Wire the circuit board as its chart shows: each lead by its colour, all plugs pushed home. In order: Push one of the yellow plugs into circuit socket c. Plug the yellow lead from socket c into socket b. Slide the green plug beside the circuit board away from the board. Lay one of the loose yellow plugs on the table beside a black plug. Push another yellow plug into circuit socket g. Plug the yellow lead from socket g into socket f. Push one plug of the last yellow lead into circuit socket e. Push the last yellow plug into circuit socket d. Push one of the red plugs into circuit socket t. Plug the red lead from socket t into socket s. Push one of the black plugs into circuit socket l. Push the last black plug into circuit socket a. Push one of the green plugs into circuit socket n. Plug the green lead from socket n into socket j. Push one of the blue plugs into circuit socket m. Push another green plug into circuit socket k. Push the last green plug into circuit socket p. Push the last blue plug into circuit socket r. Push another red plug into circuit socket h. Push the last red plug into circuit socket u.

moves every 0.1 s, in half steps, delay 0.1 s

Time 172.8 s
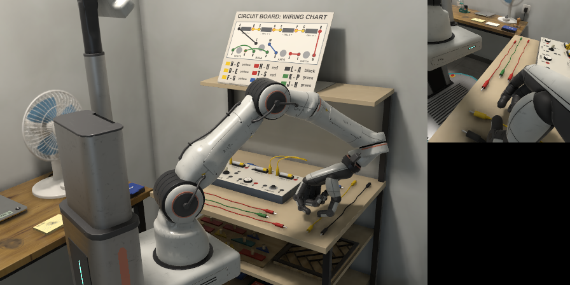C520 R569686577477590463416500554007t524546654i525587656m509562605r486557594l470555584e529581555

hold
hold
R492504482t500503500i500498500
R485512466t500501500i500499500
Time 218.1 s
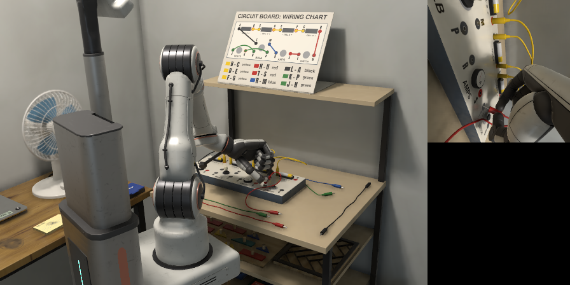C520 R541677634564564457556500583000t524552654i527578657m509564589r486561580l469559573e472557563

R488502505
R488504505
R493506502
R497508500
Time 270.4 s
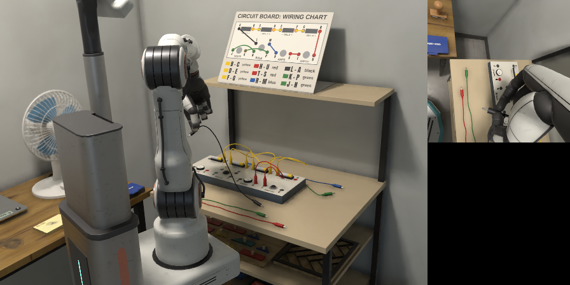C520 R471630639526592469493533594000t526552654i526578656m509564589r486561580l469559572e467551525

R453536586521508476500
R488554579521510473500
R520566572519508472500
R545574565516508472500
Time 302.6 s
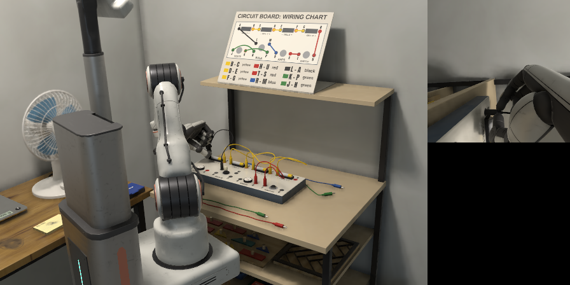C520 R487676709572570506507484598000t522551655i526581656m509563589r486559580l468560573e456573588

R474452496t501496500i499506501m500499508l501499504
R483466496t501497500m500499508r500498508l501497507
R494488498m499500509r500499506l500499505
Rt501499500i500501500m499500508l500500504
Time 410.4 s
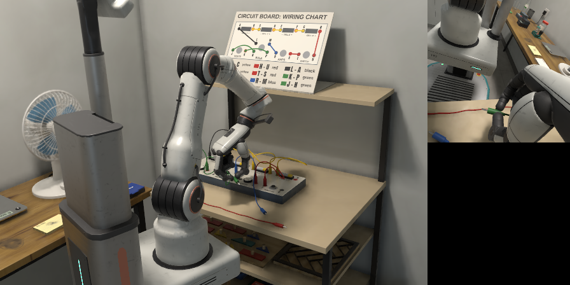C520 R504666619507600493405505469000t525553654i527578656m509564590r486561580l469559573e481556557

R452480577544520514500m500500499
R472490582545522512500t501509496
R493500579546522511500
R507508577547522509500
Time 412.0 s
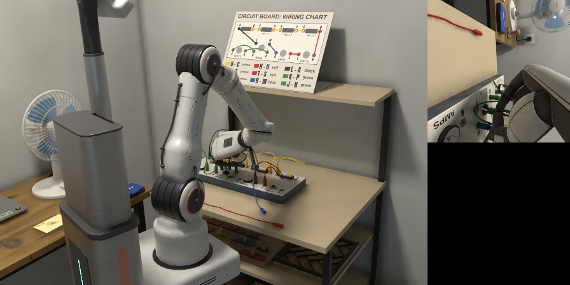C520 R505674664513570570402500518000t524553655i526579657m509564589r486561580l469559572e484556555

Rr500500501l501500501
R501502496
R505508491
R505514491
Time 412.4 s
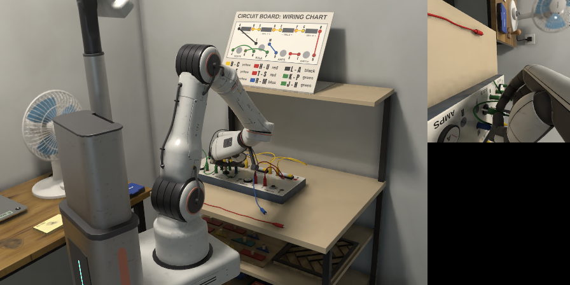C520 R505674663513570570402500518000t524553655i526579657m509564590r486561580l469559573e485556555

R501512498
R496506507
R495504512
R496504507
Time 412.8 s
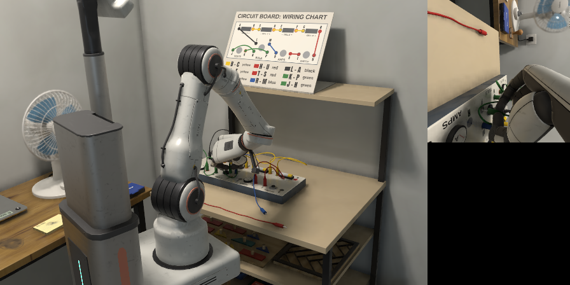C520 R505677664513570570402500518000t524553655i526579657m509564590r486561580l469559573e486557557

R501500496t501505498i501495498
R503496487t501506497i501494497r500501499
R502498486t501506498m500500499
R500500487t501504498i500496498
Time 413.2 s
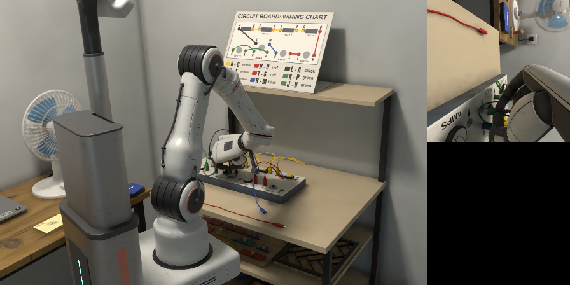C520 R505677663513570570402500518000t524553655i526578657m509564590r486561580l469559573e486557556

R500500487t501505498m500501500
R500502487t501506498i501495498
R501502493t501504498i501496498
R500502497t501505498i501495498m500499500
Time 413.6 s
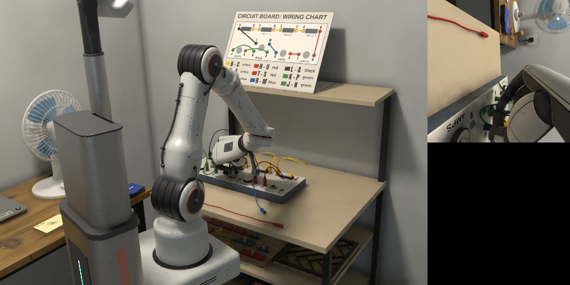C520 R505677661513570570402500518000t524553655i526579657m509565589r486561580l469559573e486556556

hold
Rt501506498i501494497
Rt501507497i501493496
R501500498t501508497i501492496
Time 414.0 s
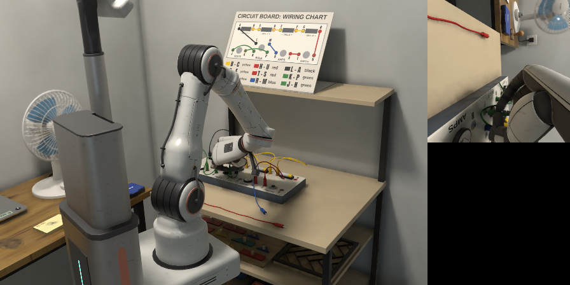C520 R505678661513570570402500518000t524553655i526579657m509564589r486561580l469559573e486557556

R501502498t502512495i502489494m500500501
R501506498t503518491i504483490r500499501
R501506496t503521489i504480488r500499500
R501504496r500500499
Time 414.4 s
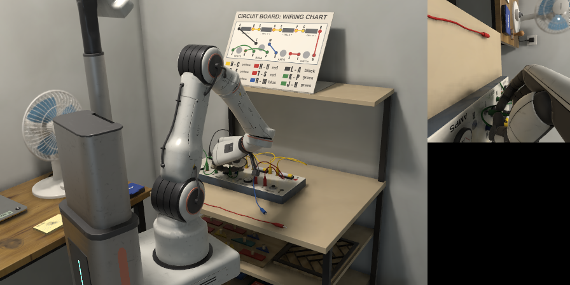C520 R506678661513570570402500518000t524553655i526579657m509563590r486560581l469559573e486557556

R500502497t503520489i504481488r499500500
R501500498t502512493i502488492m500499505r500499502l501499502
R502496501500500503500t501501498i500499497m500499508r500498505l501497507
R503492505502500513500t501496500i499504499m500501510r500498507l501497510
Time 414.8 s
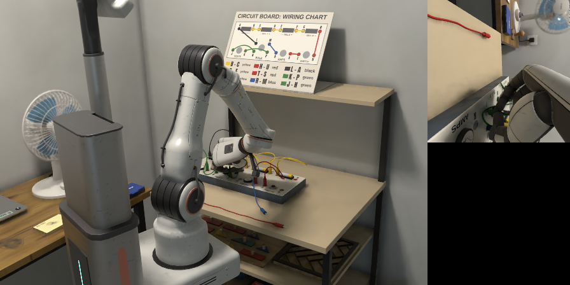C520 R506678661513570570402500518000t524554655i526579657m509563593r486560582l469558574e486557556

R505488507503500521500t500496500i499505500m500500505
R505492504503500521500t500496501i499505501m500500503l501499505
R502498501503500515500m499500503r500500503
R500498500503500508500t500499500i500501500
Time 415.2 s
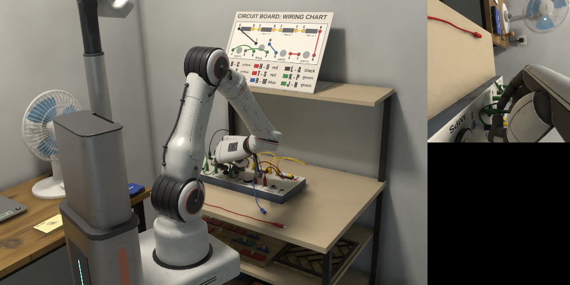C520 R506677662503570571402487518003t525549655i525584657m509563601r486558588l470555583e491559560

Ri500499500m500500503r500500503
Rt500501500r500500503
Rt499505500i500495500m500499503r500499503
Rt500505500i501495500
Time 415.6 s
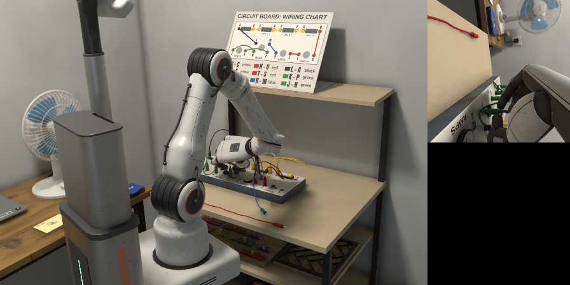C520 R506677663502570572403484517003t525549655i525584657m509562604r486558592l470555584e492560560

Rt500504500i501495500
Rt500501499i500497499
R500500497t501509495i501490494m500500497r500500498l500501498
Rt502517491i503483490m500499495r500500496l501500496
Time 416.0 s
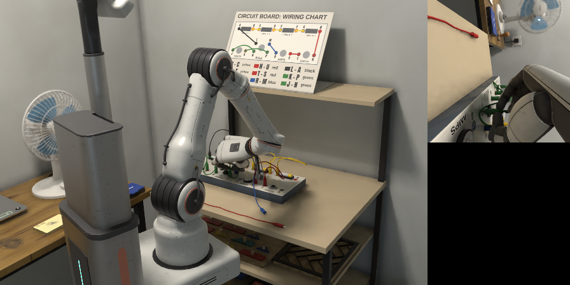C520 R506677662502570572403484517000t524552655i526581657m509562606r486557593l470555584e492560560

R500500497t503520489i504480488r500500496l501501496
R498506499m500500495r500500496l501501496
R498510499t503520489m500500495r500500496l501501496
R500514497m500500496r500501496
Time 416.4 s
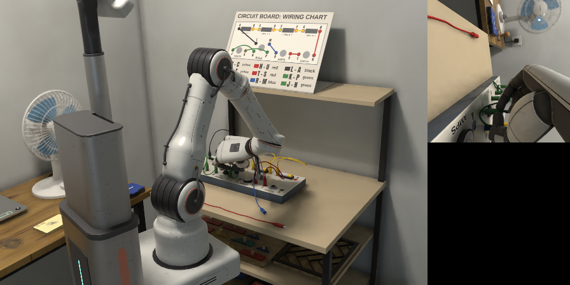C520 R506677663502569572403484517000t524553654i527578655m509561599r486557588l470556579e492560560

R500516497m500500496r500501496l500501497
R498516499m500500496r500501496l500501497
R498516499m500500496r500501496l500501497
R498518499i502482491m500501496l500501497
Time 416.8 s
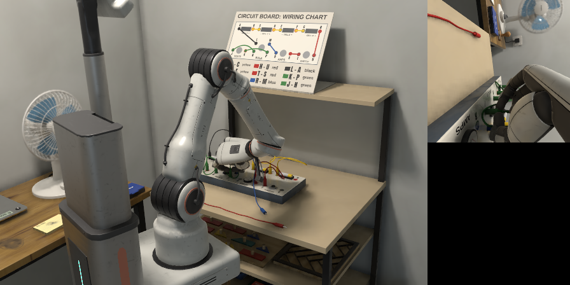C520 R506679663502569572403484517000t522554654i528578655m509561593r486558583l470558575e493560561

R498520499r499502498
hold
Rm500502498r499502498l500501499
hold
hold
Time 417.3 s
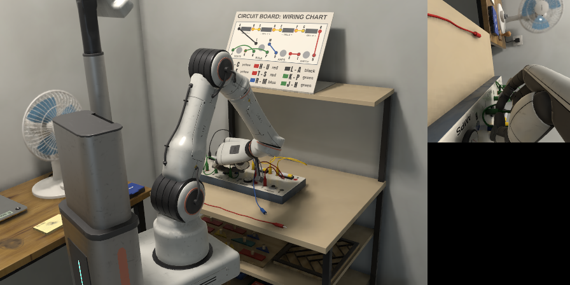C520 R506679663502570572403484518000t522554654i528578655m509564589r486560580l469559572e493560561

R498506499t505518490i501483491m500500501r500501500l500500501
R498496499t504510495i500491496m500499506r500500504l501499502
R500496497t502498499i497502499m500501510r500498505l501497507
R500494494t501493501i495509501m500499513r500497511l501497510
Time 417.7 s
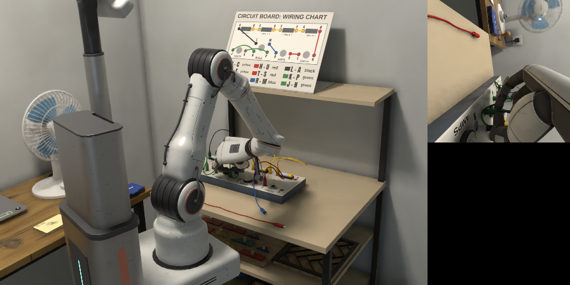C520 R506678663502570571403484518000t523553654i528578655m509563595r486560583l469558575e492560561

R501484490t502492501i498511502m500498511r500498506l501498508
R500472484t501493501i498508502m500498506l501499506
R500460476t500498500i498502501r500500503l501500502
R499454473i499499500l501500502
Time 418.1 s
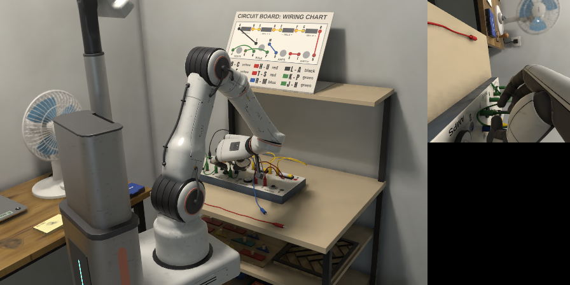C520 R506673659502570572403484518009t525545655i525589657m509562605r486558590l470556584e489558556

R499468483r500500503
Rr500500502
hold
hold
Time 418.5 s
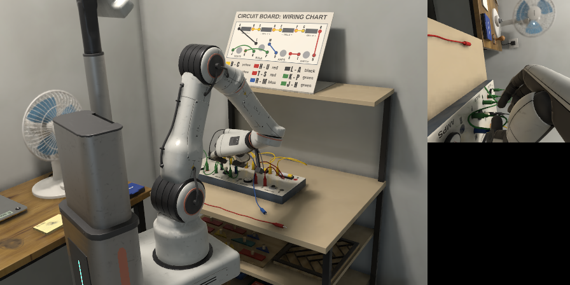C520 R506669658502570572403484518008t524546655i525588657m509561605r486557593l470556585e487556553

R499480483498496499500
R496460468495494496500
R495442454493494496500
R492434445490492497500
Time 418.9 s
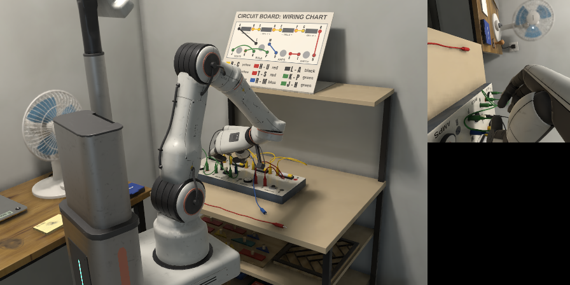C520 R505660650501572569402487514008t524546655i525588657m509561605r486557594l470556585e482554547

R489426436484492497500
R489428430481492497500
R495448432476490498500
R504478443470486498500
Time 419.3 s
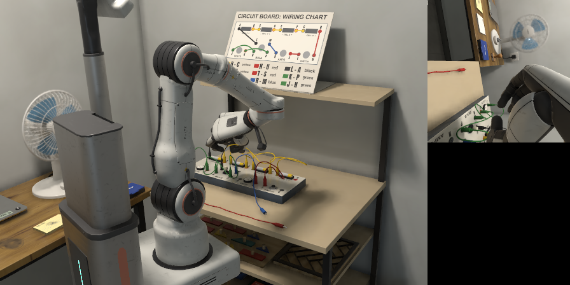C520 R503648635498582558401492509008t524546655i525588657m509561605r486557594l470556585e471551535

R519510456463484497500
R533536465457484495500
R538554472454482492500
R539560476454482492500
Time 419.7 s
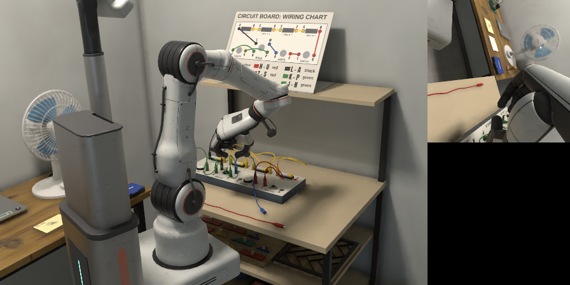C520 R508655627496594534400496499008t524546655i525588657m509561605r486557594l470556585e479552543

R539562476456484493500
R539562476457484492500
R541564477455484491500
R541566477454484489500
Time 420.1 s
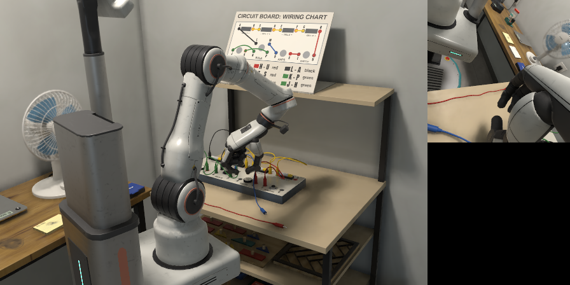C520 R519671619499600496401499486008t524546655i525588657m509561605r486557594l470556585e491559559

R538562477457484489500
R537558479459484489500
R531548482467486490500
R523538485475490492500
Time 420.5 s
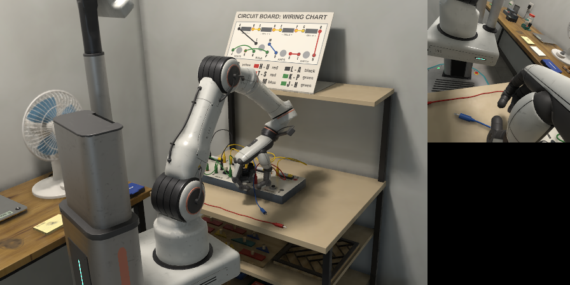C520 R526682614506596472403499477008t524546655i525588657m509561605r486557594l470556585e499570574

R512520492487494494500
hold
R501498498
hold
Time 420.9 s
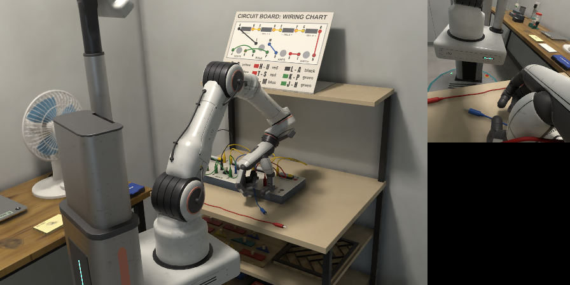C520 R528684613509594466403500474008t524546655i525588657m509561605r486557594l470556585e501572578

R500500494
R504506474500496500500
R509516455500494500500
R510526451500494500500
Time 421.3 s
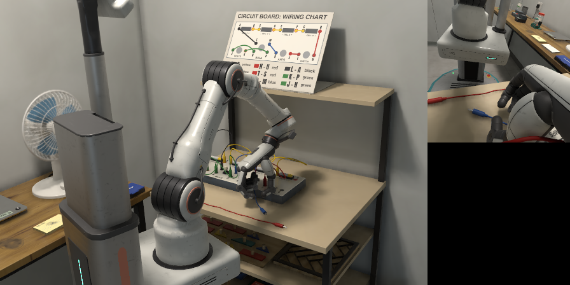C520 R529686609510593466404500472008t524546655i525588657m509561605r486557594l470556585e501571576

R507530458500492500500
R504530474
R501524490
R500518497
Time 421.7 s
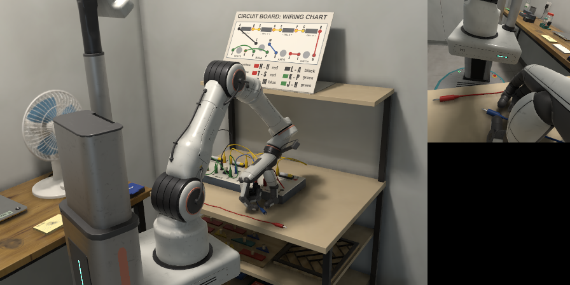C520 R530693603511593466405500469008t524546655i525588657m509561605r486557594l470556585e502572576

R498512499
hold
Rt499502500i500497500
Rt499504500i500496500
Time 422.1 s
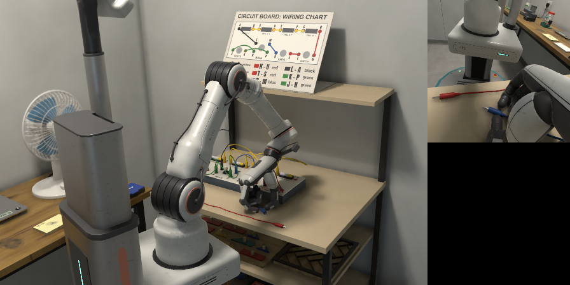C520 R530694603512594466405500469007t525546654i525587656m509561605r486557594l470556585e502572576

Ri500496501
Ri500496501
R500504497t499502501i500496501
Rt499503501i500496501
Ri500496501
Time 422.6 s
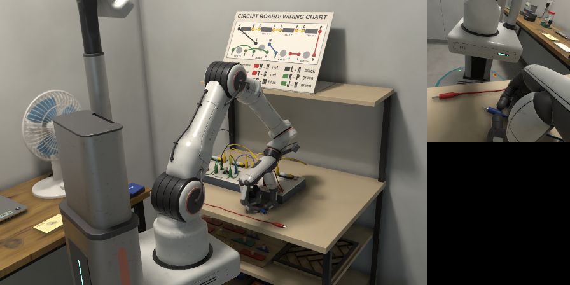C520 R530694603512594467405501469000t525550654i526581656m509561605r486557594l470556585e502572576

R500498497t500503500i501495500
R500494497t499500500i500498500l500500499
R500488497t500503498i501496497m500500498r500500498l500500497
R498480499t501504498i501496497m500500495r500500496l501500496
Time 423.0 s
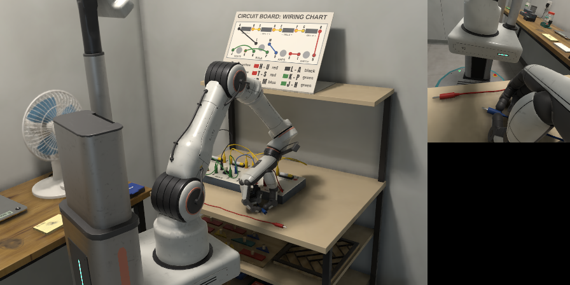C520 R530693603511593466405500469000t524551655i526579657m509561605r486557594l470556585e502572576

R498476499r500500496l501501496
R498476499t500504499i500497499m500500495r500500496l501501496
R500476497m500500496r500500496l500501496
R500476497m500500496r500501496
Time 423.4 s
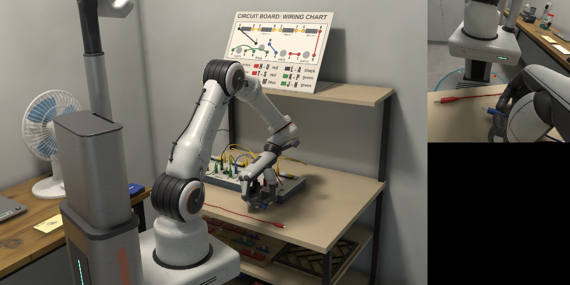C520 R530689603511594467405500469000t524551654i526578656m509562599r486557588l470557579e501570574

R500484497m500500496r500501496l500501497
hold
Rm500501497r499501498l500501498
hold
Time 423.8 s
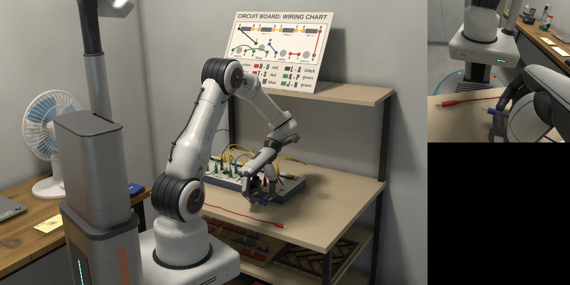C520 R530686603511593466405500469000t524552654i526578657m509562593r486559583l469558575e500569573

R497496500501502498500i501496498r500502498
R488484505511516496500m500501499l501500499
R477470512521530494500t501504498m500501499r500501498
R473460516526536494500t501505498i501495498m500501498l500501499
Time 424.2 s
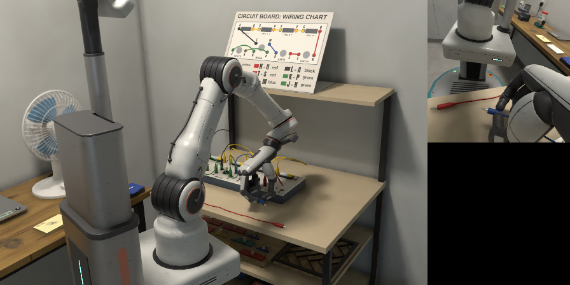C520 R528683605511595472402505480000t524552654i526578657m509563592r486560582l470558574e497565568

R472460521528538495500t501506498r499501498l500501498
R473460519528538495500i501494497m500500498
R475460520529540494500t501507497i501493496
R475460520529540494500t501508497i501492496r500501499
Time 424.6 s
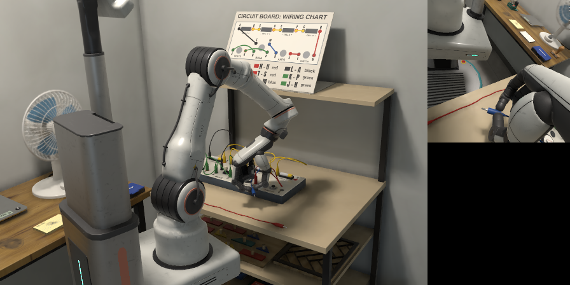C520 R522675611510599489401511510000t524552655i526578657m509564590r485561580l469559573e488557554

R476460522531540495500t501509496i501491496
R479464521531538495500
R482464521528538495500
R484466518528540495500
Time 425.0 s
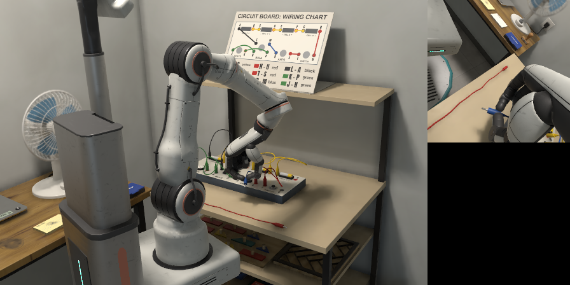C520 R517667617514599507409510541000t524552655i526577657m509564589r486561580l469559572e475552539

R484470515528540495500
R484472510528540495500
R486474507525542498500
R488480505520542501500
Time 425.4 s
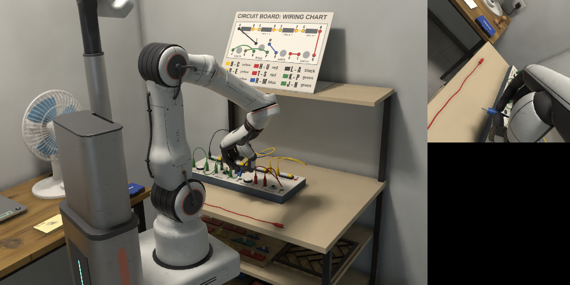C520 R514661620522595520427502568000t524552655i526577657m509564589r486561580l469559572e461551526

R487488512515544507500
R476490537511544509500
R468490565511542509500
R479492580511540502500
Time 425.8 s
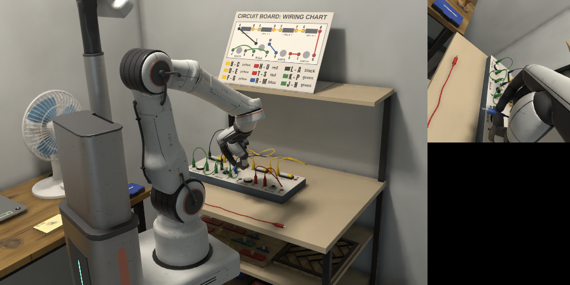C520 R510659629523595521454492588000t524552655i526577657m509564589r486561580l469559572e456552518

R499496578515540495500
R517506570515540489500
R524512552510536485500
R519512533506526487500
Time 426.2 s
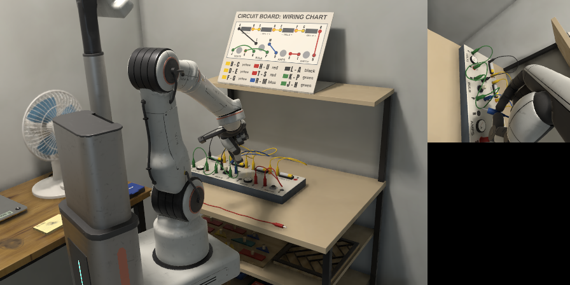C520 R513661644535592519481487597000t524552655i526577657m509564589r486561580l469559572e461552521

R510502513505514491500
R502496507502508494500
R502494510504506495500t501508496i501493496
R502496513504506495500t501505498i501495498m500501499
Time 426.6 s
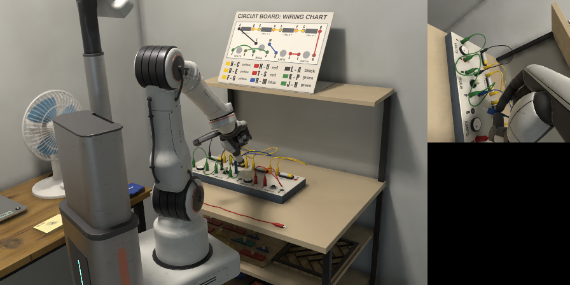C520 R515661646540590517489486598000t524552655i526577657m509564589r486561580l469559572e463551523

R503502508501506496500t501504498i501496498
R504508501498508496500m500500501
R503508500498508496500
R503504503498508496500
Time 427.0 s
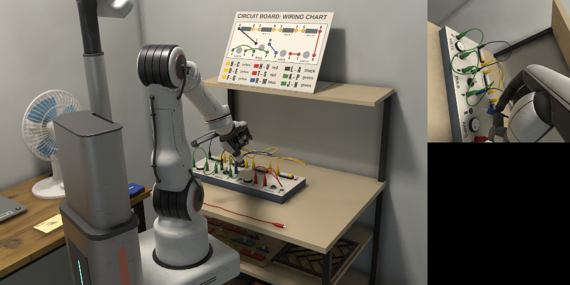C520 R516663647544589515494486599000t524552655i526578657m509564590r486561580l469559572e464551525

R506504508497510495500t501506497i501495497
R510514516495522490500t501505498
R511524520492534485500i500496498
R509528521489540482500t500505498
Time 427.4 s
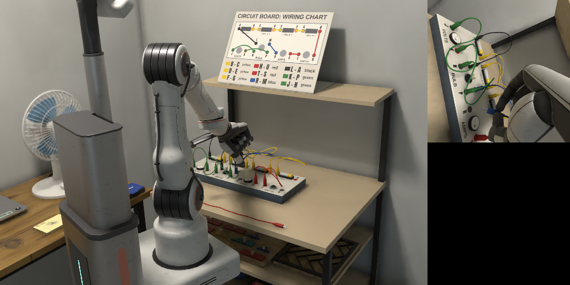C520 R519666650551586504510490599000t524552655i526577657m509564590r486561580l469559572e467551533

R504524517487542481500t500506497i501495497m500500499
R500522513486542480500t500507497i501494497
R498522509483542480500t501508497i501493496
R496522507483542480500t501509496i501492496
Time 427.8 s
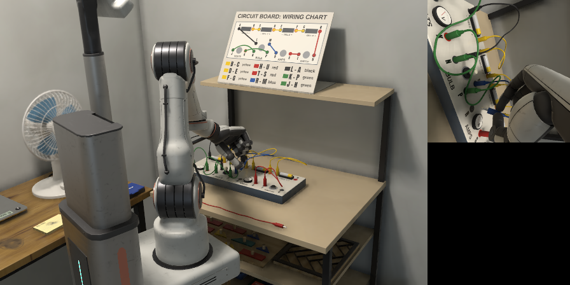C520 R519671652558578477540497592000t524552655i526578657m509564589r486561580l469559572e468554554

R495518506484538481500i502491495
R496510505491524489500
hold
R503498497500500497500t502509496
